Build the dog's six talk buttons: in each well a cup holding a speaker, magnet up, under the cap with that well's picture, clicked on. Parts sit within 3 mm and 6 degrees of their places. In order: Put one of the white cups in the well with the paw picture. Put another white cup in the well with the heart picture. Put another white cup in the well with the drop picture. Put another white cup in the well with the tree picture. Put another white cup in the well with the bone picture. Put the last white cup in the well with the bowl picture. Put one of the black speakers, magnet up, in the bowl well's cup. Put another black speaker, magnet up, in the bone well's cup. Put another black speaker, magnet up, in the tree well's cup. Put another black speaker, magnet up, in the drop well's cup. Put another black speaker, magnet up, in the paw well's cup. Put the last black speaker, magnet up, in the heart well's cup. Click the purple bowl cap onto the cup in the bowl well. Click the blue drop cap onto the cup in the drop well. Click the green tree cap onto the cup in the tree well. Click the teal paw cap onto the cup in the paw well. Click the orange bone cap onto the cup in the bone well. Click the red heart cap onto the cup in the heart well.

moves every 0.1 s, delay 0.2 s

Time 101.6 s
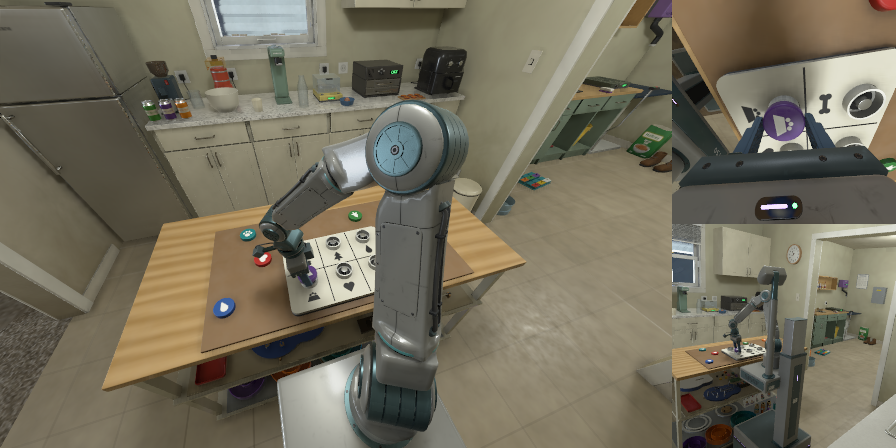C543 R479641346520598505477500597058e525525313

R501505501
R502503501500500501500
R504503501500500503500
R504503500499500505500
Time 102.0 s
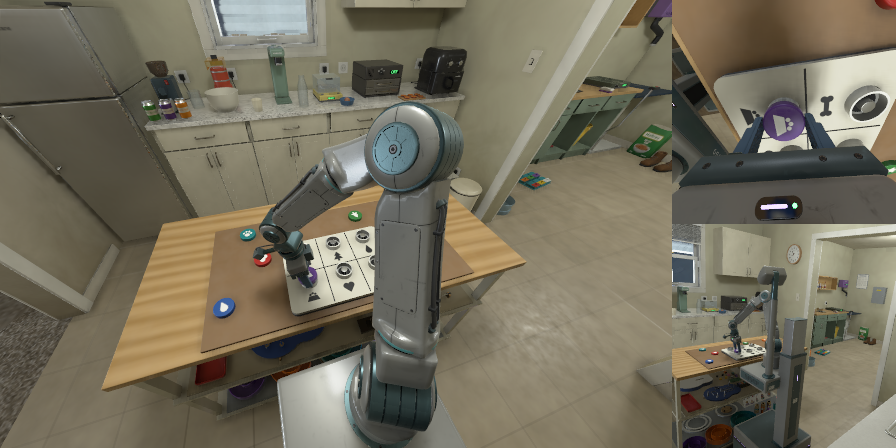C543 R479643346521598505477500597058e525526315

R501503500498500508500
R500503500497500509500
R500503500498500510500
R499504500498500509500
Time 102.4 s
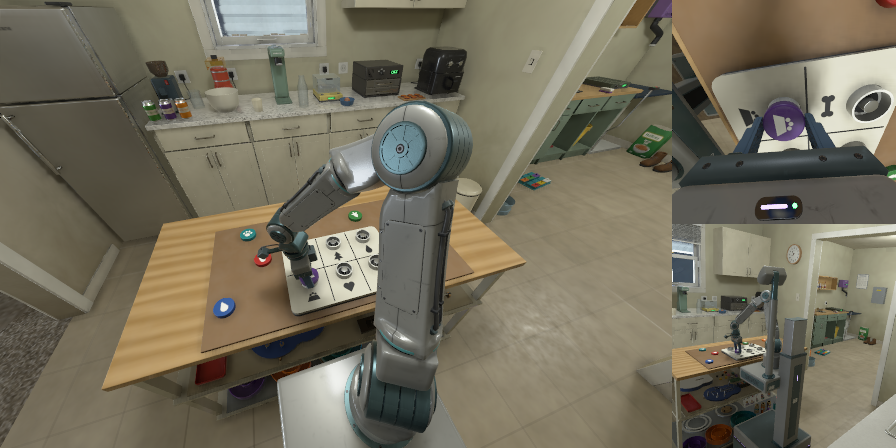C543 R480644346514599504477500597058e528526314

R499505500499500508500
R500507500
R500508500499500502500
hold
